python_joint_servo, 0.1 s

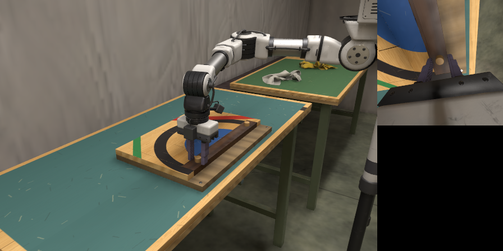R joints -13 93 -98 91 -88 83 13, 539 468 50, 2 -1 -100, -100 0 -2, 36. Torso joints 687. Base. Camera 83 1118 488, 55 -74 -39, -81 -59 -3
arm.servo_j([-0.225, 1.625, -1.709, 1.583, -1.532, 1.441, 0.235])
arm.gripper.move(0.036)
torso.move(0.687)
base.move(0.000, 0.000, 0.000)

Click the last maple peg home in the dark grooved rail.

arm.servo_j([-0.224, 1.632, -1.703, 1.585, -1.526, 1.447, 0.236])
